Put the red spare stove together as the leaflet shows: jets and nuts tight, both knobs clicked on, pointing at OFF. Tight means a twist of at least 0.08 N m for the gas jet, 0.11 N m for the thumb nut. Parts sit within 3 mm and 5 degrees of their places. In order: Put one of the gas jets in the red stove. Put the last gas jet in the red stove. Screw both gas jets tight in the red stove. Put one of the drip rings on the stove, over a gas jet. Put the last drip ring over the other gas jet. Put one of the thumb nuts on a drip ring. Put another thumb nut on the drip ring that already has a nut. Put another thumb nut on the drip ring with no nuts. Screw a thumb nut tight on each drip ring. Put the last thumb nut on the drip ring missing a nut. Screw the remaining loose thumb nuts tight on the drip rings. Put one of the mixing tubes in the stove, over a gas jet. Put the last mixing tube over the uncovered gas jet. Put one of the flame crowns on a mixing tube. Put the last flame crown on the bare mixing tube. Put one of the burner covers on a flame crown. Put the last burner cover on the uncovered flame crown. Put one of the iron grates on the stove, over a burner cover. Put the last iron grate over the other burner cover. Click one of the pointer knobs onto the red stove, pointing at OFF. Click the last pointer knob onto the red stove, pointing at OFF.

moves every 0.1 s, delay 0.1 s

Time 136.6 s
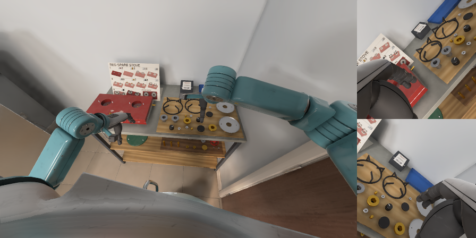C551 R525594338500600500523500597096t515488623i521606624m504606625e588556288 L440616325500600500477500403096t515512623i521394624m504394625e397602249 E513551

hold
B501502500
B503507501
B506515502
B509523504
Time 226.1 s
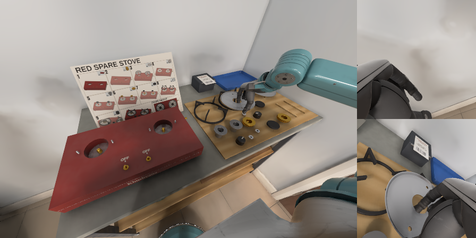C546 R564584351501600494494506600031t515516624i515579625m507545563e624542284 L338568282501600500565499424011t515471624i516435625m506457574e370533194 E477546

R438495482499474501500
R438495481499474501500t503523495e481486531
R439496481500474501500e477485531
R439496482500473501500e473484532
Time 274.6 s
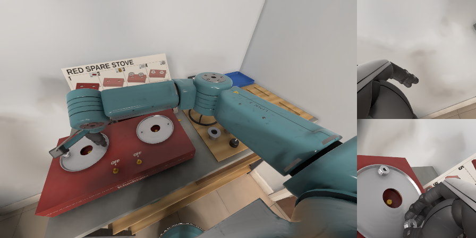C546 R431592310500600498430501571010t514533624i525557626m506559625e520547318 L338569283500600500565500424096t515512623i524398626m506393625e370533194 E477546

R501501501501524500500
hold
hold
hold
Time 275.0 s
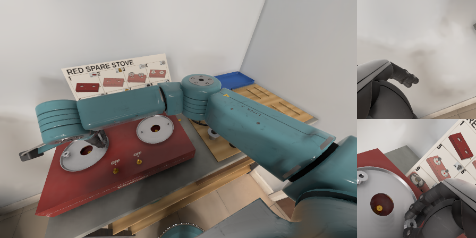C546 R431592310499600499455500589010t514533624i525557626m506559625e512546314 L338569283500600500565500424096t515512623i524398626m506393625e370533194 E477546

R501500501t502509497i498495498m500496498
Rt501503499i499498499m500499499
Rt500499500i500501500m500501500
Ri500501500
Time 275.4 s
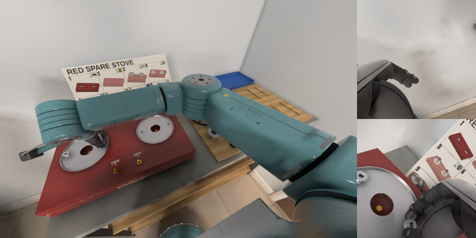C546 R431592311500600499455500589012t515532624i525558626m506560625e512546314 L338569283500600500565500424096t515512623i524398626m506393625e370533194 E477546

Rt500498500i500502500m500502500
R500499501t500498500i500502500m500503500
R500494500t500494500i500506500m500506500
R502488500i500509499
R510485501500497500500t500497500i499506499e509489507
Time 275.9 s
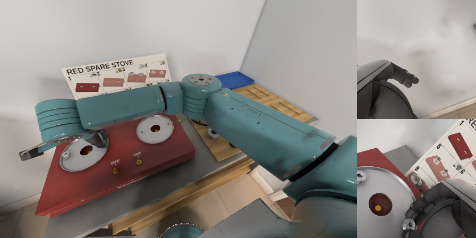C546 R431591311500600499455500589019t515529624i525562626m506563625e512545313 L338569283500600500565500424096t515512623i524398626m506393625e370533194 E477546

R520485503500494500500t500501500i499502499m501501500e521485514
R533488506500491500500i499499500e535488520
R543492507500488499500e547494523
R552495509500485499500e559499524
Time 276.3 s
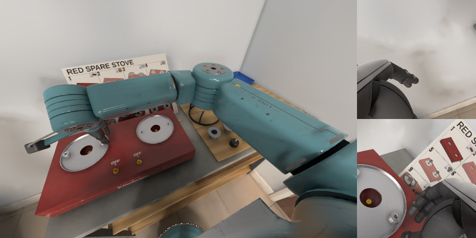C546 R439585312500600500448500586025t515527624i524567625m506566625e520541319 L338569283500600500565500424096t515512623i524398626m506393625e370533194 E477546

R556497509499484500500e565502520
R558498509499484500500e569503514
R558500509500483499500e571503507
R558501509500483499500
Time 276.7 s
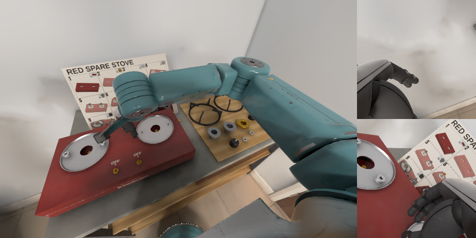C546 R461583315499600500431500572024t515527624i524566625m507566625e546541327 L338569283500600500565500424096t515512623i524398626m506393625e370533194 E477546

R558502510499483499500
R558503510499484499500
R558503509500484500500
R557503509500483500500
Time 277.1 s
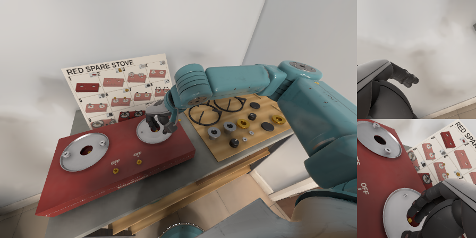C546 R486584319500600500415500553024t515527624i524566625m507566625e577543324 L338569283500600500565500424096t515512623i524398626m506393625e370533194 E477546

R557504510499483499500
R557505510499484499500
R557505510500484500500
R558506510500484500500
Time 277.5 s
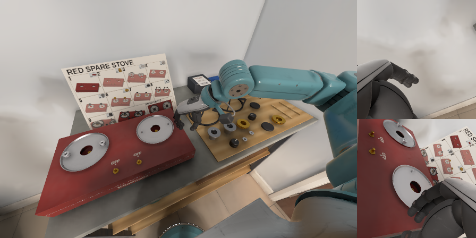C546 R510586323500600500405500532024t515527624i524566625m507566625e605544309 L338569283500600500565500424096t515512623i524398626m506393625e370533194 E477546

R558506510500483499500
R557507510500483499500
R556508510500483499500
R557509509500483499500
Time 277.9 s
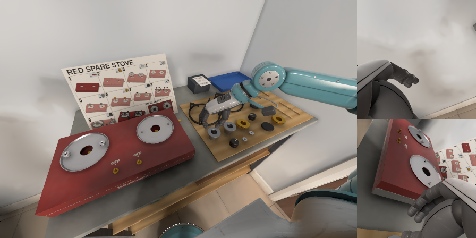C546 R534588327500600500400500509024t515527624i524566625m507566625e620542292 L338569283500600500565500424096t515512623i524398626m506393625e370533194 E477546

R557510509500483499500
R557511509500484499500
R556512509499484499500
R556515509499483499500
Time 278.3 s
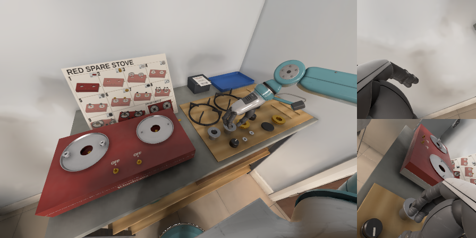C546 R558592331499600501401499485024t515527624i524566625m507566625e625540282 L338569283500600500565500424096t515512623i524398626m506393625e370533194 E477546

R553517509500484499500
R543517507500487499500
R530514505500490499500
R516509502
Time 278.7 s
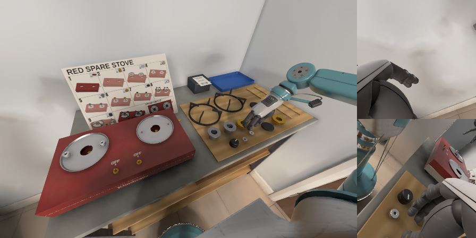C546 R579598334498600501406499465024t515527624i524566625m507566625e625540281 L338569283500600500565500424096t515512623i524398626m506393625e370533194 E477546

hold
hold
hold
hold
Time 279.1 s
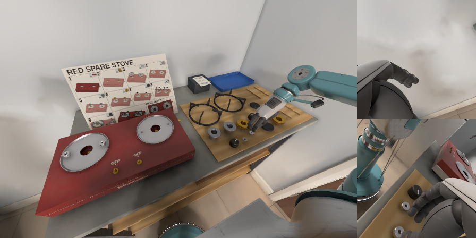C546 R583600335499600500408499461024t515527624i524566625m507566625e625540282 L338569283500600500565500424096t515512623i524398626m506393625e370533194 E477546

R500508501t500499500m500501500
R501516502
R501521502
R501519501
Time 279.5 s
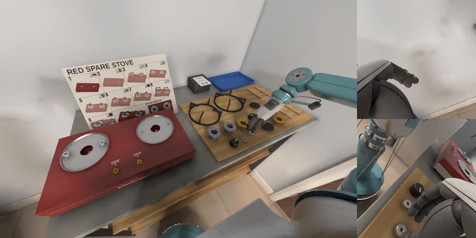C546 R583603335500600500408500461025t515527624i524566625m507567625e625541283 L338569283500600500565500424096t515512623i524398626m506393625e370533194 E477546

R500514500
R500509500
hold
hold
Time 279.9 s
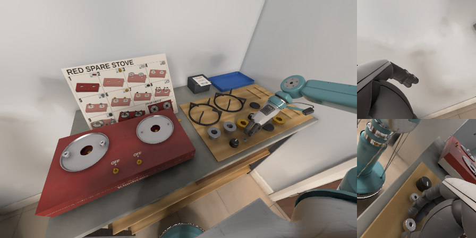C546 R583609335500600500408500461025t515527624i524566625m507567625e624542284 L338569283500600500565500424096t515512623i524398626m506393625e370533194 E477546

hold
Rt501504500i500495500m500495500 Lt500495502i500503500m500507501
Lt500489502i500509500m500512501
Rt500504500i500495500m500495500 Lt500489501m500512500
Rt500503500i500495500m500495500 Lt500488500i500505498m500511499
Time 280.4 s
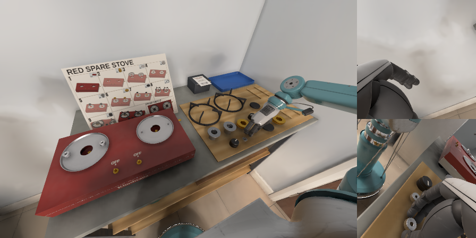C546 R583610335500600500408500461019t515529624i524563625m507564625e624542284 L338569283500600500565500424092t515508624i524403627m506400626e370533194 E477546

Rt500503500i500495500m500495500 Li500506499m500511500
Rt500499500i500499500m500495500 Li500510499m500512500
Rt500503499i499498499m500499499 Lt500497498i500512500m500512500
Rt501508498i499497498m499498498 Lt500492500i500512500m500512500
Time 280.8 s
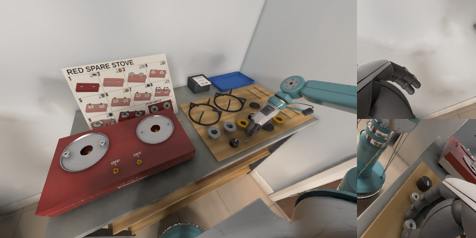C546 R583610336500600500408500461014t515530624i524559626m507559626e624542284 L338569283500600500565500424067t515496625i524413625m506414625e370533194 E477546

Ri499497499 Lt500488500i500512500m500512500
Lt500488500i500512500m500512500
Ri499496499 Lt500490500i500510500m500505500
Rm500497499 Lt500490500i500505500m500505500
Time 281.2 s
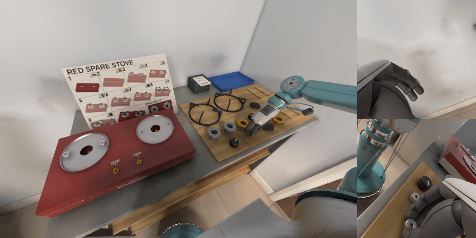C546 R583610335500600500408500461013t516532624i524559625m506559625e624542284 L338569283500600500565500424041t515485625i524429625m506430625e370533194 E477546

Rt500506498 Lt500490500i500503500
Rt500507498 Lt500498499i500502499m500504499
Lt500499500i500501500m500501500
Lt500499500
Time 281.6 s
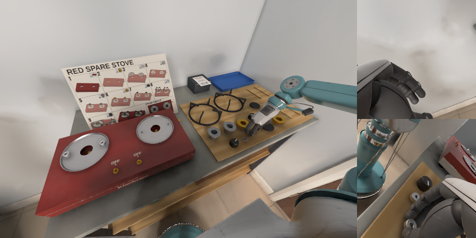C546 R583610335500600500408500461012t516532624i524559625m506559625e624542284 L338569283500600500565500424025t515475624i524435625m506435625e370533194 E477546

Lt500494499i500501500m500502499
Lt500498500i500500501m500499500
R500497500t499507498 L507502502500498500500t500498500i500501500m500501500
R500492500t499508498i499495499 L519505505500493500500t500496499i500502499m500502499
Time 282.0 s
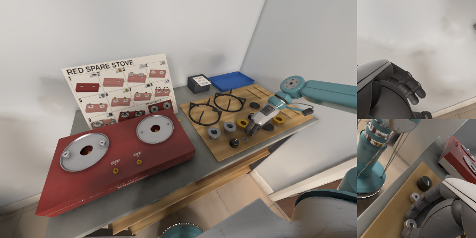C546 R583610335500600500408500461012t515532624i524559625m506559625e624542284 L338569283500600500565500424021t515472624i524435625m506436625e370533194 E477546

R499485500m500496499 L533508508500488500500t500499500i500500499m500499500
R496477499500499500500 L544510511500484500500i500498500
R488473498500497500500m500496498 L550511513500482500500i500498501m500498501
R475473498500495500500 L552512513500481500500e501485530
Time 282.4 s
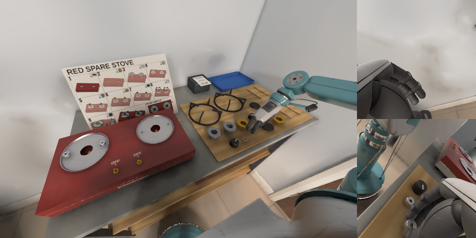C546 R583604335500600501408500460012t514532624i524559626m506559625e624541283 L350572286500600500576500435021t515471624i524436625m506435625e370533197 E477546

R462476497499493500500t501509498 L553512513500481500500e502483537
R454480496499491500500 L553511514500481500500
R450483496500491500500 L552511514500480499500
R448486495500491500500 L552511514500480499500
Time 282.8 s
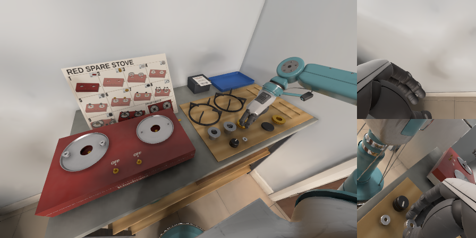C546 R569593334500600500413500452012t515532624i524559626m506559625e622542288 L373577291499600500591501458022t515471624i524435626m506434625e370526211 E477546

R447488495500490501500 L553511513500481499500e518489557
R447490495500490501500 L553512513500481499500e522490557
R446491495500490501500 L547510512500483500500e526487551
R446492495500490501500 L536509509500487500500e524490540
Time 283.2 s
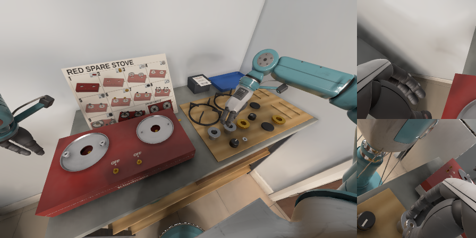C546 R547588332500600500420500440012t515532624i524559626m506559625e613545300 L395582297500600500599500485022t515471624i524435626m506434625e377522235 E477546

R446493495500490501500 L522506506500491499500e515495524
R446494494500490500500e461503531 L509504502e507499510
R446495495500490500500e457500529 L502500501e502499502
R446495495500490501500e454499526
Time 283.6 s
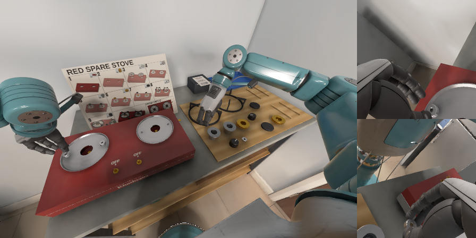C546 R524585330500600500430500429012t515532624i524559626m506559625e598547314 L405585299500600500600500499022t515471624i524435626m506434625e385519246 E477546

R447496494500490501500
R446496495500490501500
R446497495500490501500
R446498495501490501500
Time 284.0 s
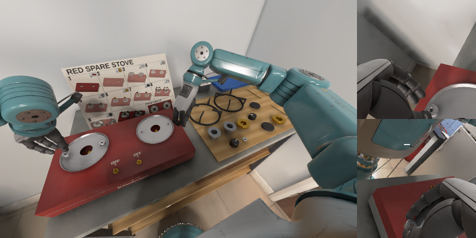C546 R501583328500600500441500419012t515532624i524559626m506559625e577547324 L405584299500600500600500499022t515471624i524435626m506434625e385519246 E477546

R446499495501490500500e443495506
R446499495501490500500e442494501
R451500495500491501500e446496497
R458502496500492501500e452497494
